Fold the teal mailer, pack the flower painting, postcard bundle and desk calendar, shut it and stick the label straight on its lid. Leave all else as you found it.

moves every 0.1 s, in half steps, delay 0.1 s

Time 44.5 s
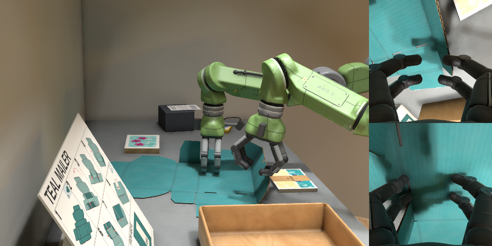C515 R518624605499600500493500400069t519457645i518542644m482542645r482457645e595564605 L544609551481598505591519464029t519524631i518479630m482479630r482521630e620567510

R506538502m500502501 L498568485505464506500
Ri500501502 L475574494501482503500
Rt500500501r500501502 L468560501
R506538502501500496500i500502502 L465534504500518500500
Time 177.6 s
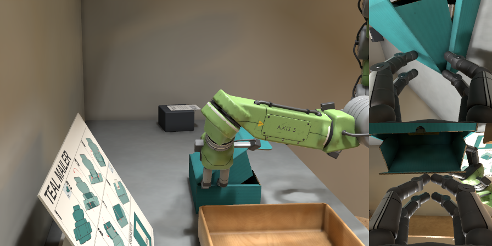C515 R557583554402517494506500400000t519493647i518508647m482508647r482492647e638581632 L514602534495570571504571430042t518529646i518471646m482469647r482530647e593564504

R466504468t500513493i500481490m500482491r500518491
R481508486t500506497i500491496m500492496r500508496 Li500505499
Rt500505498i500494498m500495498r500505498
Rt500505498i500492497m500494497r500507497
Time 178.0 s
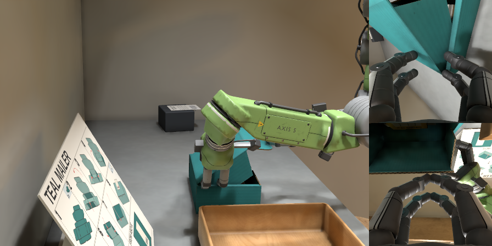C515 R550583547402517495505500400000t519495646i518506646m482506646r482494646e636583622 L514602534495570571504571430042t519529646i518471646m482469647r482530647e593564504

Rt500515493i500479489m500480490r500520490 Lt499512502i500504499r500505500
Rt500516491i500477487m500478488r500522488
Rt500514493i500480489m500481490r500519490
R498502499i500480490m500482491
hold
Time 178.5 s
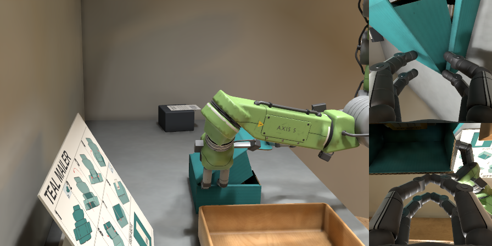C515 R550583547402517494506500400000t519496646i518506647m482505646r482495646e636583622 L514602534495570571504571430042t518529646i518471646m482469647r482530646e593564504

Li500504500
Lr500506501
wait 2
R497508501t500515492i500478488m500479489r500521489 Li500503500
R497522501t500518490i500474485m500475486r500525486
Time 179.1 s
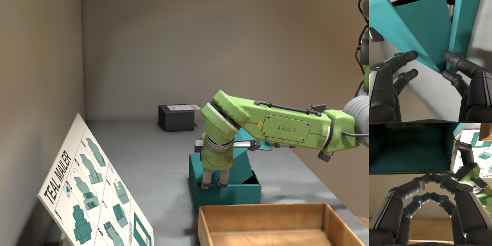C515 R550583546402517494506500400000t519496646i518506647m482505646r482495646e636583622 L514602534495570571504571430042t518529646i518471647m482469647r482530646e593564504

R496532501t500514492i500478488m500480489r500520489 Lr500506502
R494536498t500513494i500480490m500482491r500518491
R490532499 Lt500512502
R483526501 Li500500499
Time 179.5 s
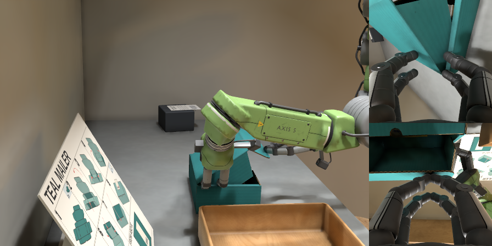C515 R549589546402517494506500400000t519496646i518506647m482505646r482495646e637583622 L514602534495570571504571430040t518528646i518472647m482469647r482530646e593564504

R477522499t500514493i500480489m500481490r500519490 Lt500513501i500498500
R475520499 Li500497500
R477518499t500515492i500477488m500479489r500521489
R479516500t500513493i500480489m500481490r500519490
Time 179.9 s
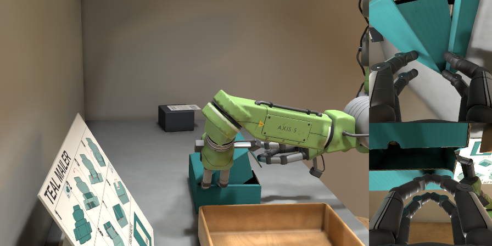C515 R545594546402517494506500400000t519496647i518506647m482505646r482495646e637584620 L514602534494571571504571430041t518529646i518472646m482469647r482529647e593564504

R483516501t500516491i500476486m500477487r500523487
R485516500t500519489i500472483m500474484r500527484 Lr500507501
R490512499t500521487i500469480m500470481r500530481
Rt500524485i500466477m500467478r500533478 Lt500510502i500501500m500501500r500504501
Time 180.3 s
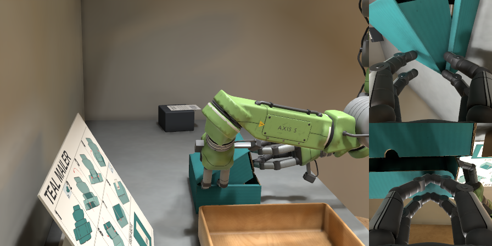C515 R541597546402517494506500400000t519496646i518506646m482505646r482495646e636584619 L514602534494571571504571430042t518529646i518470646m482469647r482529647e593564504

R499512502t500526483i500463473m500464474r500536474 L505518504489500496500t500503501i500502500m500503499r500499500
R502522501i500462473 L505520506474500496500t500490498i500519495m500519495r500482495
R502526501 L504520508466500496500t500481494i500531488m500532488r500470488
R502522501r500536474 L506520508466500496500t500488496i500525492m500521493r500479493
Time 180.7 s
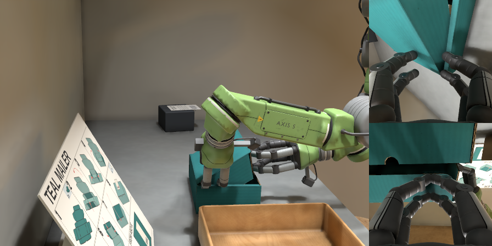C515 R541600546402517494506500400000t519497646i518506646m482505646r482495646e636585619 L514603534495577564504564424039t518525645i518471646m482474646r482525646e593564506

R512512502 L505520510463502497500t500498500i500516496m500503500r500493498
R527500502 L508522509461502496500t500505502i500504500m500486506r500511505
R541482502 L504518508463500497500t500500502i500507501m500492505r500507505
R558466503 L505514506465500498500r500503503
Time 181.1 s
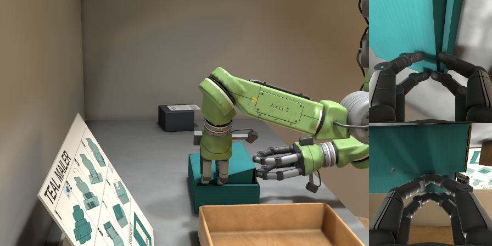C515 R545603546402517494506500400000t519497646i518506646m482505646r482495646e637585620 L515605534497590543505543410020t518518643i518482643m482489642r482511641e592563511

R560456504 L505514506467500498500
R551454503 L504516508467500498500t500499501i500505500m500503500r500500501
R533466502500500500500 L505518506469500499500t500499501i500505500m500503500
L505518506471500497500i500505499m500503499r500499500
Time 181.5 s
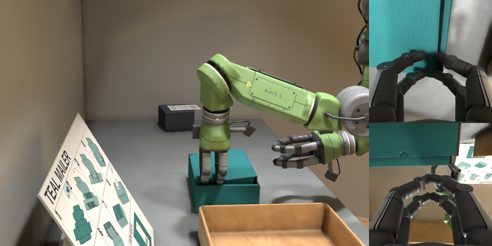C515 R556595547402517494506500400000t519497646i518506646m482505646r482495646e636583626 L514606535499598521506521402017t518516644i518483644m482485645r482512644e590561517

R503496499t500522486i500467478m500469479r500531479 L505516506475498499500t500500501i500505500
Rt500515491i500476486m500478487r500522487 L505516504479498500500t500503501i500500501m500498500r500504501
Rt500508495i500486493m500488493r500513493 L505518504480500498500t500504502i500497502m500495502r500505502
Rt500501498i500496498m500498498r500502498 L505518504482500498500t500505502r500506502
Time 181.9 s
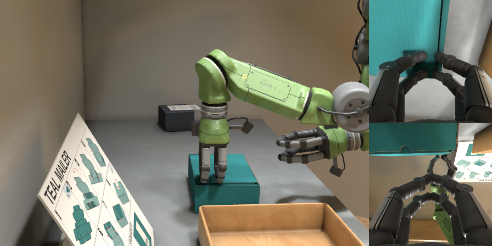C515 R558593547402517494506500400000t519496646i518506646m482505646r482495646e636583626 L514607535499600503506503400011t518514644i518487644m482488644r482512644e589560522

Rt500501498i500498498m500499498r500501498 L506516502487500500500t500505502i500495502m500495502r500505501
Rt500501498 Lt500505502i500494502m500494502r500504501
Rm500498499r500502499
Ri500497499 L504516499498498499500t500505502i500493502
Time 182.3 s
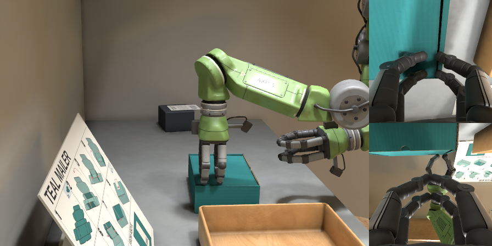C515 R558593547402517494506500400000t519494646i518507646m482507645r482493645e636583626 L514607535500600494506494400012t518515644i518487644m482487644r482516645e589559524

Lm500493502
R500500500t500494501i500508501m500507501r500493501 Lm500493503r500504501
R475496519492500498500t500487501i500513501m500513501r500487501 L504490499503500499500
R441490547480502496500t500482501i500518501m500517501r500483501 L506454502507502498500t500504502i500495503m500495503r500502501
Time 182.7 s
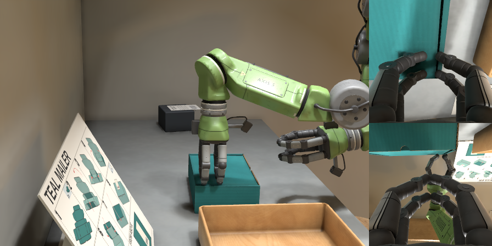C515 R558593547402517494506500400000t519493645i518507646m482507645r482493646e636583626 L514607535499600493506493400013t518515644i518486644m482487644r482516645e589559525

R423486566473504494500m500514501r500486501 L504422508519504500500t500497501i500502502m500502502r500497501
R424486570473504494500m500508500r500492500 L507412513534506500500i500503501
R424486570473504494500t500498500i500503500m500503500r500497500 L510410516544508499500t500495500i500505500m500505500r500496500
R422486568471504493500 L509412518549510498500t500495500i500506500m500506500r500495500
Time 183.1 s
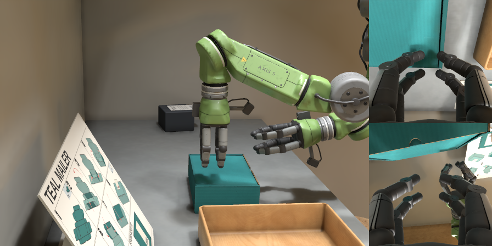C515 R543591559402521493504483402033t519475646i518524647m482524647r482476647e643582630 L515594537500600507503507400018t518517647i518483647m482484647r482517647e588554522

R420484569471504493500t500501500i500499500 L505414516551510497500t500495500i500506500m500506500r500495500
R417486571473504494500m500499500r500501500 L505414516551510497500t500495500i500505500m500506500r500495500
R419486571472506495500 L503426516544510499500t500495500i500506500m500506500r500495500
R422484574470506495500t500501500 L504444514534508500500t500495500i500506500m500506500r500495500
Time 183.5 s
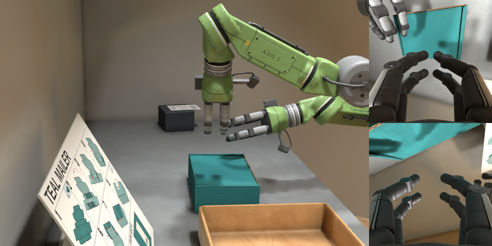C515 R525589574404525491500463407033t519475646i518524647m482524647r482476647e649581623 L516575542502591542496542409006t518511647i518489647m482490647r482512647e588544514

R429484580471504493500t500501500i500499500m500499500r500501500 L504466508520504498500t500495500i500506500r500495500
R435486587473504494500 L505486504509502499500i500503499m500503499
R447488595474504496500 Lt500487494i500519490m500519490r500482491
R458488600474504496500 Li500518491m500518491r500483492
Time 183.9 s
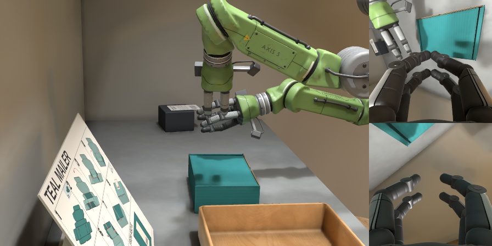C515 R510586590404527488494444417031t519477646i518524647m482523646r482477647e644580614 L517567544504583556493556417000t518507647i518493648m482494648r482508647e587540512

R472490604474504496500 Lt500495498i500508497m500508497r500493497
R484490604478504497500 Lt500497498i500506497m500505497r500495498
R498494606480504498500 Li500506497m500505497r500495498
R507494607479502500500 Lt500497498i500506497r500495498
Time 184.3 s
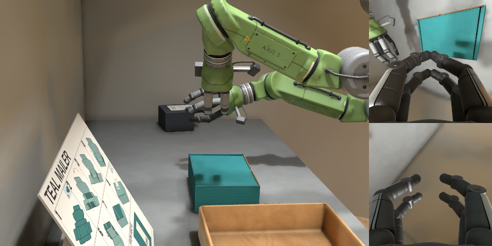C515 R503585612405527485491430429031t519477646i518523647m482523646r482477647e638581611 L517567544504583556493556418000t518506647i518494647m482495647r482507647e587540512

R513496607481502500500
R513496607482502498500
R513494605482502498500 Li500505498m500505498r500496498
R515494607481502500500 Lt500497498
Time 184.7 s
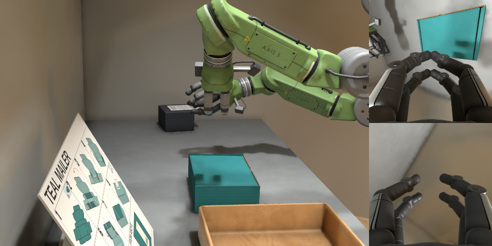C515 R504584635405525483490421440031t519477646i518523647m482523646r482477647e632581612 L517567544504583556493556418000t518506647i518494647m482495647r482507647e587540512

R515496605482502498500
R515496605482502498500
R517494606482504498500 Lr500496498
R518492604482504498500e480496529 Le502486501
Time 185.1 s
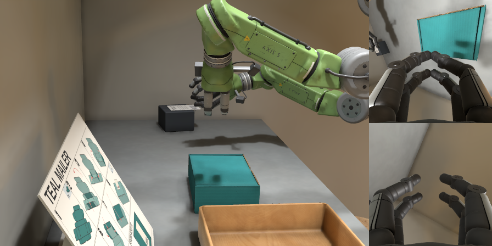C515 R507583659405523480489413452031t519477646i518523647m482523646r482477647e624581620 L517567544504583556493556417000t518507646i518494647m482495647r482507647e587540512

R518490604480502498500 Lt500497499
R517490606480500498500
R519490607480502496500 Li500504498
R520492605480502496500
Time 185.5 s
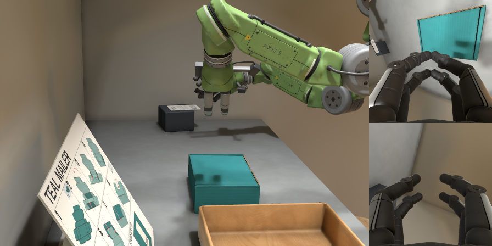C515 R511581681405521478488407465031t519477646i518523647m482523646r482477647e617578634 L517567544504583556493556417000t518507646i518494647m482495647r482507646e588538512

R520490603480502498500 Lm500504498
R522488603478502497500 Lt500497498
R522488603478504495500
R520488603480504496500
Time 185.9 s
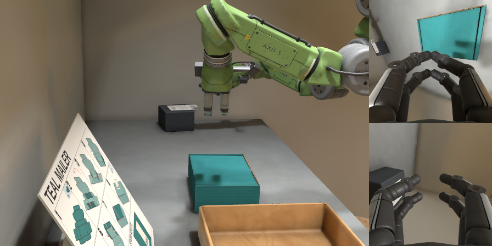C515 R515580704405518475486403481031t519477646i518523647m482523646r482477647e611570652 L517567544504583556493556417000t518507646i518494646m482495647r482507646e588538512

R517490587484502497500 Lt500498499r500497498
R513492565488502498500
R510494536492502498500
Lm500504498
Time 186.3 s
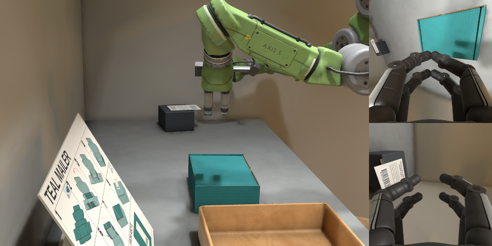C515 R518578724405516474485401494031t519477646i518523647m482523646r482477647e608557669 L517567544504583556493556417000t518507646i518494646m482495646r482508646e588538512

hold
hold
hold
R502498501
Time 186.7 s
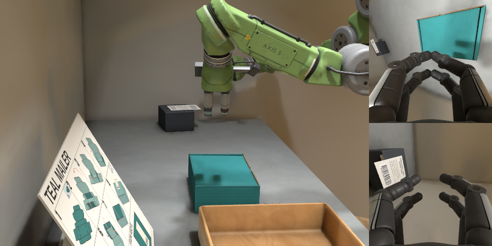C515 R519578725405517474484401495031t519477646i518523647m482523646r482477647e608556671 L517567544504583556493556417000t518507646i518494646m482495646r482508646e588538511

R502500501 L503500499
R503508499e497506501 L503508499e496512501
R503520497e497516501 L503522499e497524501
R503532497e497522503 L503534499e497530501
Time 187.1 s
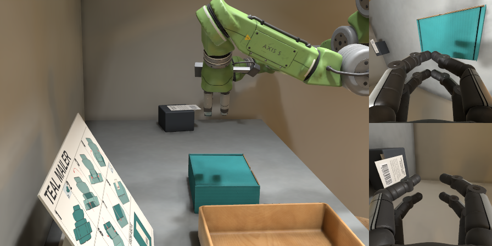C515 R519579726405517474483401495031t519477646i518523647m482523646r482477647e608556671 L517568544504583556493556417000t518507646i518494646m482495646r482508646e588539511

R503530499e497522503 L503532497e497530501
R503524497e497524501 L503526499e497526501
R503520497e497522501 L503522499i500503498e497522501
R503520497e497520501 L503522499m500503498e497522501
